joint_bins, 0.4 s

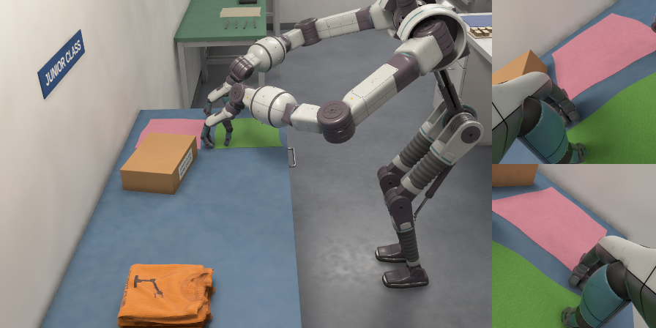R joints 94 33 -82 82 43 -60 55, 886 -111 821, -1 0 -100, 100 5 -1, 40, tips 21 28 153, 30 88 155, 6 88 155. L joints 86 34 -70 84 38 -65 51, 875 126 821, -2 0 -100, -100 2 2, 40, tips 21 -28 153, 30 -87 154, 6 -88 155. Torso joints 455. Base. Camera 682 2127 1892, 4 -86 -51, -100 -2 -4

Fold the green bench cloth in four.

128 128 128 127 128 129 128 86 128 128 128 128 128 128 128 128 128 127 128 128 127 128 129 128 86 128 128 128 128 127 128 128 128 128 128 128 128 128
